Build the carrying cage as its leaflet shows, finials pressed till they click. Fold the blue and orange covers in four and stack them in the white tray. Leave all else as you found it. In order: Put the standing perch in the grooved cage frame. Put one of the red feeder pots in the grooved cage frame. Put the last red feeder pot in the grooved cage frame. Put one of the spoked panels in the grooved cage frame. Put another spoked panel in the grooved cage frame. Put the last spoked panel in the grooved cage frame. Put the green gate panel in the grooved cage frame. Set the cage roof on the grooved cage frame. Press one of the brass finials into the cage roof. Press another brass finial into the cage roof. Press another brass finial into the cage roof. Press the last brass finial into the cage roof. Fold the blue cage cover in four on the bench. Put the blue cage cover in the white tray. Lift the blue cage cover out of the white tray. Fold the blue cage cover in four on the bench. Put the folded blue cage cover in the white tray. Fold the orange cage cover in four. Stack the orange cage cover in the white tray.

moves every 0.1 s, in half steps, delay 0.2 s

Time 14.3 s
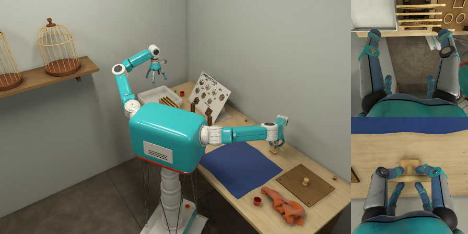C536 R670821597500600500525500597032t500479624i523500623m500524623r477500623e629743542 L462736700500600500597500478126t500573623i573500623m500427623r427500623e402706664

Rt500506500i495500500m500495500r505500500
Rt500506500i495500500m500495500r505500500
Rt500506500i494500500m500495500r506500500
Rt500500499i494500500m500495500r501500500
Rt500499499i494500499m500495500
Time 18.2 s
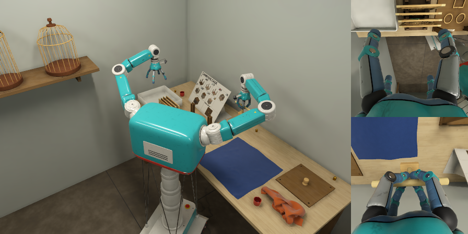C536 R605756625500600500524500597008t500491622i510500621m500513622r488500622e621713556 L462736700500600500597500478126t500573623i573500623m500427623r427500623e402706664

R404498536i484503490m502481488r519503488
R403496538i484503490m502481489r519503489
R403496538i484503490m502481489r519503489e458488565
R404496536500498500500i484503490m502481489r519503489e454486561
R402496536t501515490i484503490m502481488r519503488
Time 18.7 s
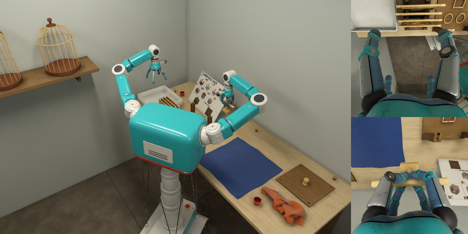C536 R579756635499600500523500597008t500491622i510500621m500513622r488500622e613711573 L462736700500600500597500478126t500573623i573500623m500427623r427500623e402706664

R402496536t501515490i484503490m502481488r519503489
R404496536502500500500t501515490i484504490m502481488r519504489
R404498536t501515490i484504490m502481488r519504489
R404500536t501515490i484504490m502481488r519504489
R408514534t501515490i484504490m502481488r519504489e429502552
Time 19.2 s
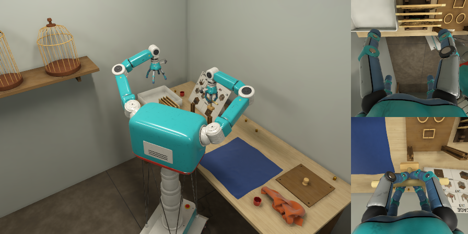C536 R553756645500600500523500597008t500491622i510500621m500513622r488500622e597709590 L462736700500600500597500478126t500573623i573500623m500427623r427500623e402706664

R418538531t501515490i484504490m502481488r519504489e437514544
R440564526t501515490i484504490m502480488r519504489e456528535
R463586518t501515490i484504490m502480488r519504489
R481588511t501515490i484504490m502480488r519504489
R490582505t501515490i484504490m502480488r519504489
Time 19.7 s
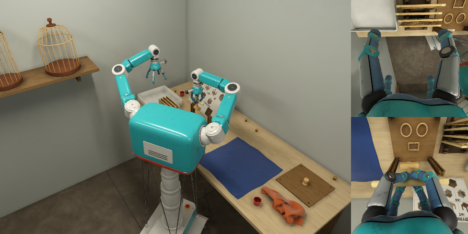C536 R532766653500600500523500597008t500491622i510500621m500513622r488500622e582715601 L462736700500600500597500478126t500573623i573500623m500427623r427500623e402706664

R492562503t501515490i484504490m502480488r518504489
R494546502t501515490i484504490m502480488r518504489
R496526500t501515490i484504490m502480488r518504489
R498512498t501515490i484504490m502480488r518504489
Rt501515490i484504490m503480488r518504489
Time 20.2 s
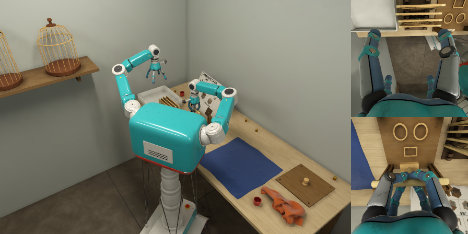C536 R529785655499600500523500597008t500491622i510500621m500513622r488500622e581724604 L462736700500600500597500478126t500573623i573500623m500427623r427500623e402706664

Rt501515490i484504490m503480488r518504489
Rt501515490i484504490m503480488r518505489
R500502500t501515490i484505490m503481488r518505489
R498514500500500502500t501515490i484505490m503481488r518505489
R496532498498500504500t501515490i484505490m503480488r518505489
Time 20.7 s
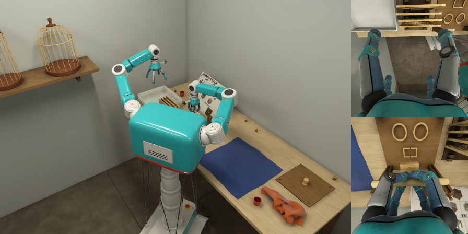C536 R529786655499600500523500597008t500491622i510500621m500513622r488500622e581724604 L462736700500600500597500478126t500573623i573500623m500427623r427500623e402706663

R496544498498500506500t501515490i484505490m503480488r518505489
R496552498498500506500t501515490i484505490m503480488r518505489e500528504
R496552498498502506500t501515490i484505490m503481488r518505489e500532504
R496552498498502504500t501515490i484505490m503481488r518505489e500536502
R496554498498500504500t501515490i484505490m503480488r518505489e498534502
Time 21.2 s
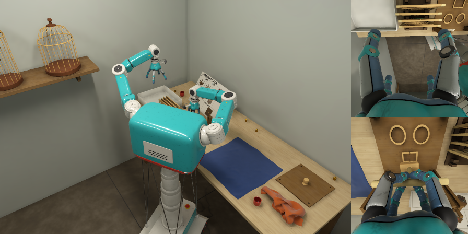C536 R528800654494600498523504597008t500491622i510500621m500513622r488500622e582731605 L462736700500600500597500478126t500573623i573500623m500427623r427500623e402706664

R496550500t501515490i484505490m503480488r518505489e496530502
R500542500t501515490i484505490m503481488r518505489
R500534498t501515490i484505490m503481488r518505489
R500522498t501515490i484505490m503481488r518505489
R498514498t501515490i484505490m503480488r518505489
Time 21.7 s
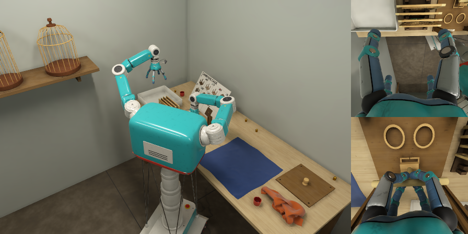C536 R528811654493600497523505597008t500491622i510500621m500513622r488500622e581739605 L462736700500600500597500478126t500573623i573500623m500427623r427500623e402706664

Rt501515490i484505490m503480488r518505489
Rt501515490i484505490m503481488r518505489
Rt501515490i484505490m503481488r518506489
Rt501515490i484506490m503481488r518506489
R500498498500502500500t501515490i484506490m503481488r518506489
Rt501515490i484506490m503481488r518506489
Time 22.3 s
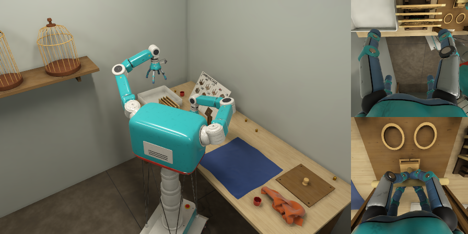C536 R528813654493600497523505597008t500491622i510500621m500513622r488500622e580741605 L462736700500600500597500478126t500573623i573500623m500427623r427500623e402706664

R500502500t501515490i484506490m503481488r518506489
R500504500500502500500t501515490i484506490m503481488r518506489
R500504500t501515490i484506490m503481488r518506489
R500504500t501515490i484506490m503481488r518506489
R498506498t501515490i484506490m503481488r518506489
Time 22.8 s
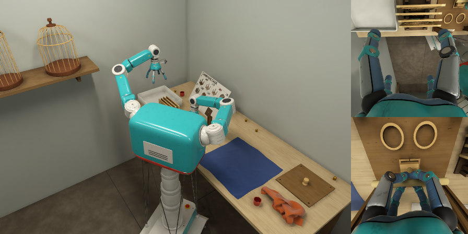C536 R528814654493600497525505597008t500491622i510500621m500513622r488500622e580742605 L462736700500600500597500478126t500573623i573500623m500427623r427500623e402706664

R498506498t501515490i484506490m503481488r518506489
R498504498t501515490i484506490m503481488r518506489
R500504498t501515490i484506490m503481488r518506489
R500504498t501515490i484506490m503481488r517506489
R498506498t501515490i484506490m503481488r517506489
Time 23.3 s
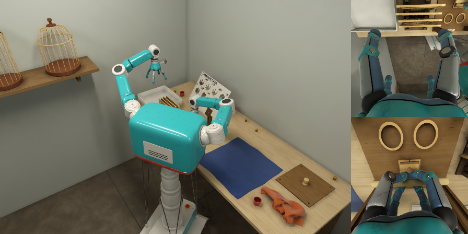C536 R528817654493600497525505597008t500491622i510500621m500513622r488500622e580743605 L462736700500600500597500478126t500573623i573500623m500427623r427500623e402706664

R498506498t501515490i484506490m503481488r517506489
R500506500t501515490i484506490m503481489r517506490
R500504500t501515490i484506490m503481489r517507490
R498504498t501515490i484506490m504481489r517507490
R500504498t501515490i484506490m504481489r517507490
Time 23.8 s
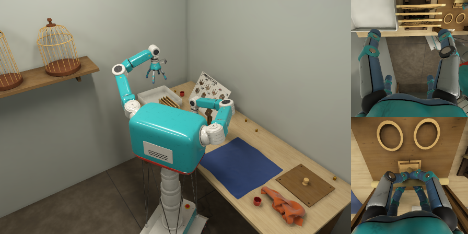C536 R528819655493600497524505597008t500491622i510500621m500513622r488500622e579744605 L462736700500600500597500478126t500573623i573500623m500427623r427500623e402706664

R500506498t501515490i484506490m504482489r517507490
R500498498t501515490i484506490m504482490r517507490
Rt501515490i484506490m504482490r517507490
Rt501515490i484506490m504482489r517507490
Rt501515490i484506490m504481488r517507490
Rt501515490i484506490m504481488r517507490
Rt501515490i484506490m504482489r517507490
Rt501515491i484506490m504482490r517508490
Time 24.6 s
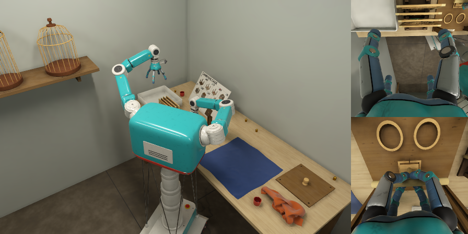C536 R528819655493600497524505597008t500491622i510500621m500513621r488500622e580744605 L462736700500600500597500478126t500573623i573500623m500427623r427500623e402706664

R498500498t501515490i484506490m504482489r517508490
R498504498t501515491i484506490m504481489r517508490
Rt501515490i484506490m504481489r517508490
R500504498t501514490i484506490m504482489r517508490
R500506498t501514491i484506490m504482490r517508491
Rt501514491i484506490m504482490r517508491
Rt501514491i484506490m504482490r517508491
Rt501514491i484506490m504482490r517508490
Rt501514491i484506490m504482490r517508490
Rt501514491i484506490m504482490r517508490
Rt501514491i484506490m504482490r516508490
Rt501514491i484506490m504482490r516508491
Rt501514491i483506490m504482490r516508491
Rt501514491i483506490m505482490r516508491
Rt501514491i483506490m505482490r516508491
Rt501514491i483506490m505482490r516508491
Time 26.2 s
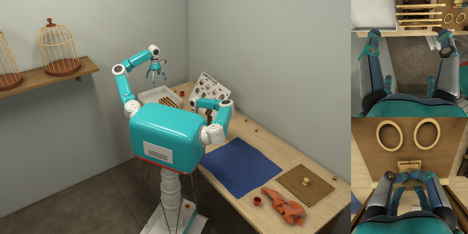C536 R528819655493600497525505597008t500491622i509500621m500513621r488500622e580745605 L462736699500600500597500478126t500573623i573500623m500427623r427500623e402706664

R500498500t501514491i483506490m505482490r516508491
Rt501514491i483506490m505482490r516508491
Rt501514491i483506489m505481488r516508490
Rt501514491i483506489m505480488r517508490
R500498498t501514491i483506489m505480488r517508490
Rt501514491i483506489m505482489r516508490
Rt501514491i483506490m505482490r516508491
Rt501514491i483506489m505482489r516508490
Rt501514492i484504490m503482490r516506491
Rt500507497i492503496m502491496r508503497
Rt500499500i500500501m500500501r500500501
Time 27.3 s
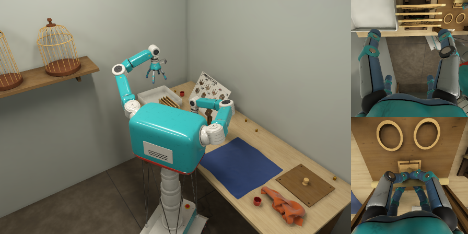C536 R528819655493600497524505597011t500490622i511500622m500514623r486500623e580745605 L462736700500600500597500478126t500573623i573500623m500427623r427500623e402706663

Rt500499500i501500500m500502500r499500500
Rt500497499i503500499m500503499r497500499
Rt500497499i503500499m500503499r496500499
Rt500489500i510500500m500509500r490500500
R498496500t500481501i518500501m500517501r483500501
Ri517500501m500514501r486500501
Rt500490501i512500501m500509501
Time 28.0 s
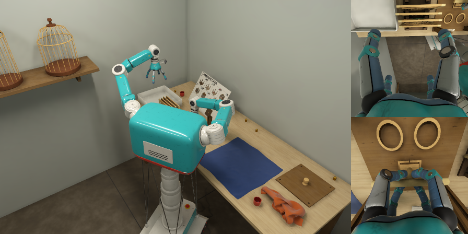C536 R528819655493600497524505597030t500479622i519500622m500522622r478500622e580745605 L462736700500600500597500478126t500573623i573500623m500427623r427500623e402706664

hold
hold
Rt500499500
Rm500501500
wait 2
R498474496502500496500t500495500i506500500m500505500r495500500
R496448494504500492500t500489500i512500500m500511500r489500500
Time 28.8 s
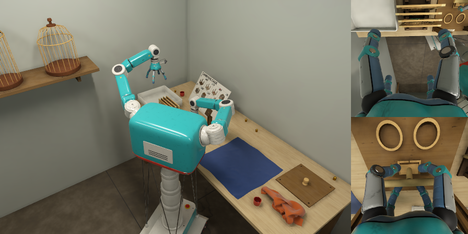C536 R528819655493600497524505597050t500468623i531500623m500532623r469500623e579745605 L462736700500600500597500478126t500573623i573500623m500427623r427500623e402706664

R494434494505498490500
R496436496505498490500
R498456498502500494500
hold
hold
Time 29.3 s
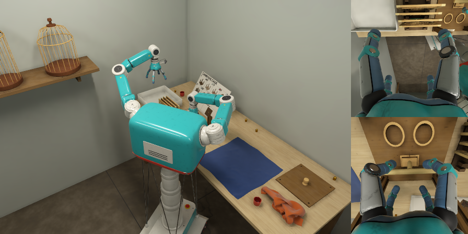C536 R527805654500600501524499597071t500458623i542500623m500542623r458500623e580735606 L462736700500600500597500478126t500573623i573500623m500427623r427500623e402706664

hold
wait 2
R500474498t500498500i501500500m500502500r498500500
R500448498
R500422498e502454496
R498406496e500444494
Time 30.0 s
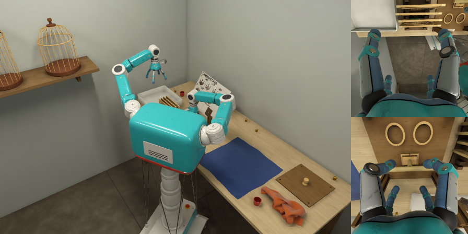C536 R527800654500600500524500597073t500456623i543500623m500543623r457500623e580733605 L462736700500600500597500478126t500573623i573500623m500427623r427500623e402706664

R504398492e505442490
R515402487
R540416474
R561440460
R575468451498502500500
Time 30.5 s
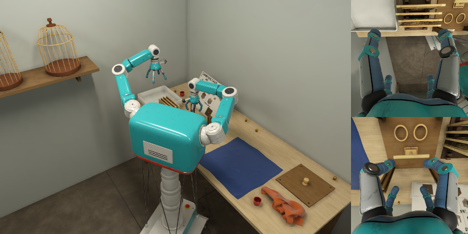C536 R532776652500600501524500597075t500456623i543500623m500544623r456500623e584719601 L462736700500600500597500478126t500573623i573500623m500427623r427500623e402706663

R581488447
R584498445500502500500e574492439
R584500443500502500500e572496432
R584502441e567500430
R584502443498504498500
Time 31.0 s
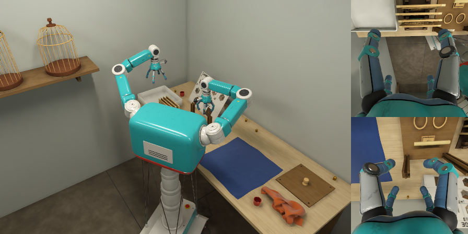C536 R553772638500600500526500597075t500456623i543500623m500544623r456500623e604716586 L462736700500600500597500478126t500573623i573500623m500427623r427500623e402706664

R584502445
R584502445500502500500
R582506441500502500500
R580508439500504500500
R574514437500504500500
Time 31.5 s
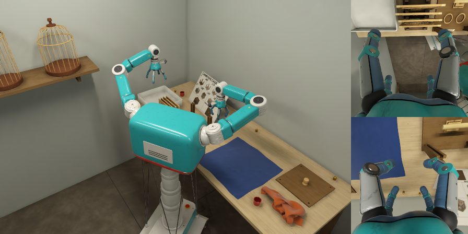C536 R576774624500600500528500596075t500456623i543500623m500544623r456500623e619717565 L462736700500600500597500478126t500573623i573500623m500427623r427500623e402706663

R570520434500504500500
R567526430500506500500
R563532428498506500500e514502411
R559534428498506500500
R559534428500506500500
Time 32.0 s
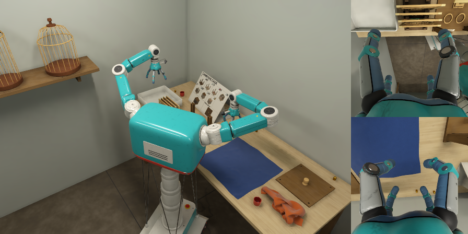C536 R595781606500600500532500595075t500456623i543500623m500544623r456500623e627719540 L462736700500600500597500478126t500573623i573500623m500427623r427500623e402706664

R559536428500506500500
R559536428500506500500
R559534428500506498500
R559534428500508500500
R559536428500508500500
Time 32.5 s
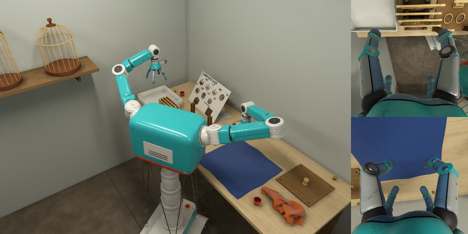C536 R611791587500600500538500593075t500456623i543500623m500544623r456500623e626720517 L462736700500600500597500478126t500573623i573500623m500427623r427500623e402706664

R559536426500506500500
R557534425500506500500
R553532421500508500500
R545528417500508498500
R536524410500508498500
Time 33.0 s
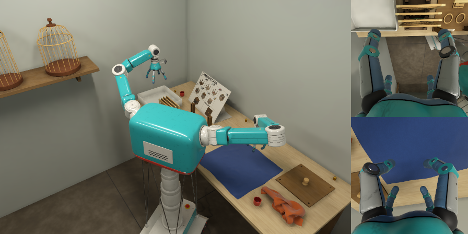C536 R627801567500600500544500590075t500456623i543500623m500544623r456500623e619717501 L462736700500600500597500478126t500573623i573500623m500427623r427500623e402706664

R526518405500508500500
R518514403500510500500
R510510400500510500500e455478453
R506508400500510500500e453480453
R506506400500510500500e452480459
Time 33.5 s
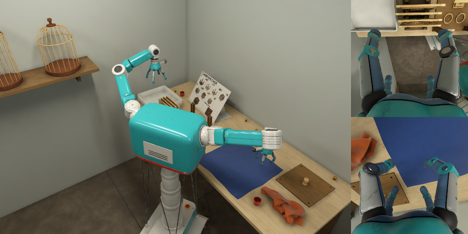C536 R634806542500600500551500586075t500456623i543500623m500544623r456500623e608711487 L462736700500600500597500478126t500573623i573500623m500427623r427500623e402706664

R504508400500510500500e454480465
R498508400500510500500e454482469
R492508401500510500500e454482473
R476508404498508500500e452482473
R460508411498506500500e449480475
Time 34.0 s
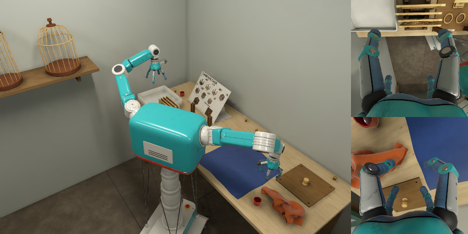C536 R634808515500600501559499581075t500456623i543500623m500544623r456500623e596705477 L462736699500600500597500478126t500573623i573500623m500427623r427500623e402706664

R441508422e454466491
R430508433e465452512
R431506448e477452523
R439504458e488462525
R454504467e497472522
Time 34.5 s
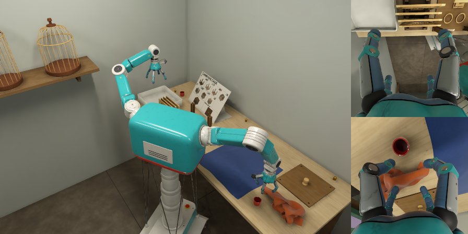C536 R619811495500600500561500579075t500456623i543500623m500544623r456500623e585696477 L462736699500600500597500478126t500573623i573500623m500427623r427500623e402706664

R467502476e503482518
R483500487e503490510
Re502498504
hold
hold
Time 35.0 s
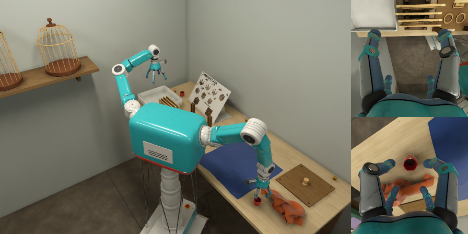C536 R612811490500600500561500579075t500456623i543500623m500544623r456500623e584691480 L462736699500600500597500478126t500573623i573500623m500427623r427500623e402706664

R500506500t500504500i496500500m500496500r504500500
R502518502t500505500i495500500m500495500r505500500e531508514
R504530502500502500500t500505500m500495500r505500500e545514519
R506536500i497500500e549522517
R506536500t500508498i489500498m500489498r511500498e551526519
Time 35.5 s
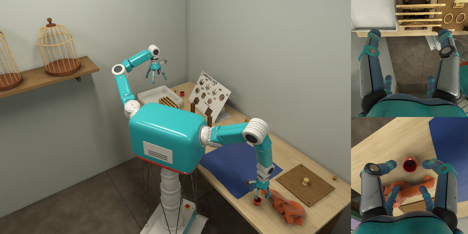C536 R612815490500600500561500579067t500460623i540500623m500540623r460500623e590693483 L462736699500600500597500478126t500573623i573500623m500427623r427500623e402706663

R506536500t500503500i496500500m500496500r504500500e551526521
R504538500t500500501i501500501m500500501r499500501
R504538500t500497501m500504501r496500501
R500534500
R500526498
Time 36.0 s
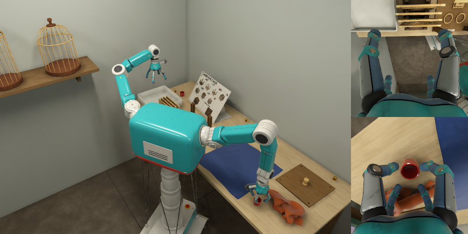C536 R613826491500600500562500579060t500463623i536500623m500536623r464500623e603701488 L462736699500600500597500478126t500573623i573500623m500427623r427500623e402706663

R500520498e510522495
R500514500e506516494
hold
R502500500
hold
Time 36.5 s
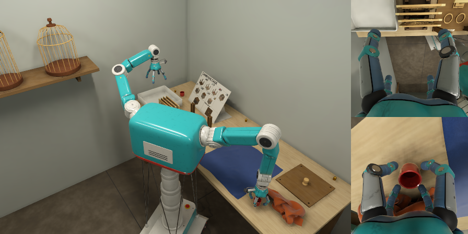C536 R613831491500600500561500579062t500462623i538500623m500538623r463500623e606705488 L462736699500600500597500478126t500573623i573500623m500427623r427500623e402706663

hold
Rt500504500i495500500m500496500r504500500
Rt500505500m500495500r505500500
Rt500505500i494500500m500495500r505500500
Rt500505500i494500500m500495500r505500500
Rt500505500i494500500m500495500r505500500
Rt500505500i494500500m500495500r505500500
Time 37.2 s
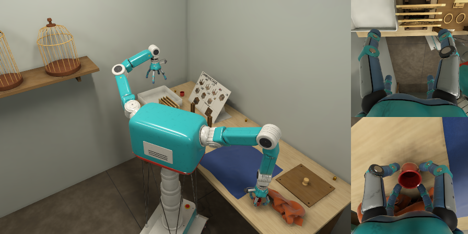C536 R613832491500600500562500579053t500467623i533500623m500533623r467500623e606706488 L462736699500600500597500478126t500573623i573500623m500427623r427500623e402706664

Rt500505500i494500500m500495500r505500500
Rt500505500i494500500m500495500r505500500
Rt500505500i494500500m500495500r505500500
Rt500501500i498500499m500499500r501500500
Rt500505498i491500497m500493498r507500498
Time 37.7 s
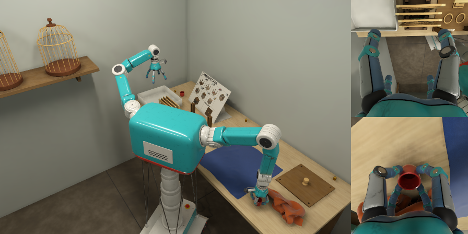C536 R613831491500600500562500579040t500474624i526500624m500527624r473500624e606706488 L462736699500600500597500478126t500573623i573500623m500427623r427500623e402706664

Rt500510496i485500494m500487495r514500495
Rt500513494i481500491m500482492r518500492
Ri482500492m500483493
Rt500512495
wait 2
R500484498
R500470500
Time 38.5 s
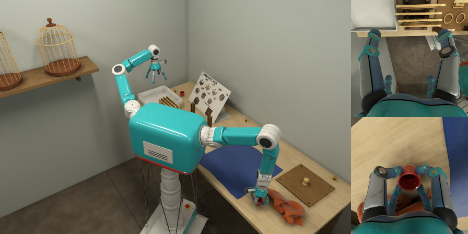C536 R613832491500600500562500579037t500475623i525500623m500525623r474500623e606706488 L462736699500600500597500478126t500573623i573500623m500427623r427500623e402706664

R500466500e489470515
R508456504e468466494
R517440513e445458477
R525428522e436458472
R540434537e453474479
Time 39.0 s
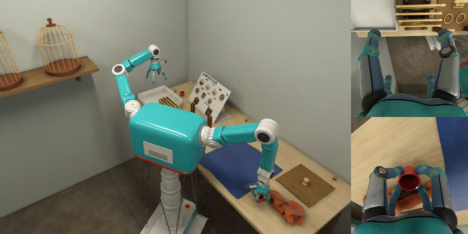C536 R616821492500600500562500579037t500475623i525500623m500525623r474500623e599697488 L462736699500600500597500478126t500573623i573500623m500427623r427500623e402706663

R559444552502498500500e479490491
R570458563e504504500
R568468568500500500500
R555472578
R538474589
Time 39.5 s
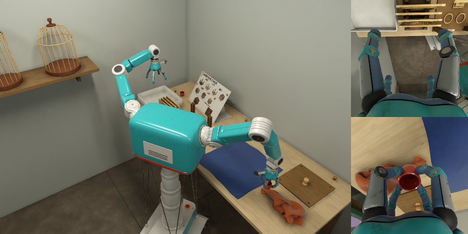C536 R631808506500600500561500579037t500475623i525500623m500525623r474500623e595694486 L462736699500600500597500478126t500573623i573500623m500427623r427500623e402706664

R518478595
R502480598
R494482602
R492482602
R490482600
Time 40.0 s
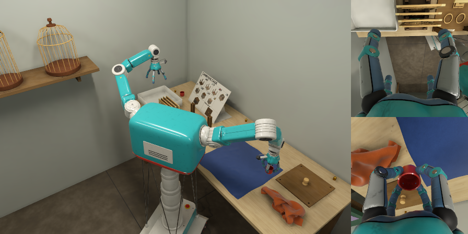C536 R635803532500600500561500579037t500475623i525500623m500525623r474500623e603698491 L462736699500600500597500478126t500573623i573500623m500427623r427500623e402706663

R488482599
R482478599
R474476595
R460470588
R449466581
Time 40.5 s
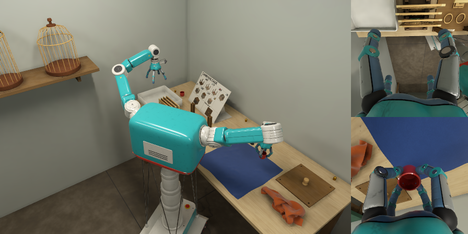C536 R631798559500600500561500579037t500475623i525500623m500525623r474500623e614710497 L462736699500600500597500478126t500573623i573500623m500427623r427500623e402706663

R441462574
R433462570
R432460568
R432460568e534548570
R434460568e529540582
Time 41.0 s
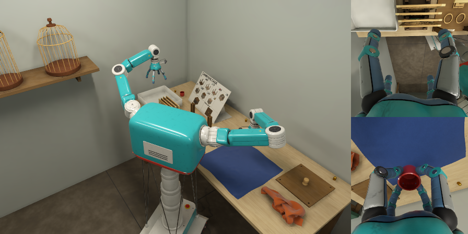C536 R615789579500600500561500579037t500475623i525500623m500525623r474500623e624724508 L462736699500600500597500478126t500573623i573500623m500427623r427500623e402706663

R432460568e524534592
R430460566e518530597
R432460566e507522609
R432462566e499516610
R430462566e491510610
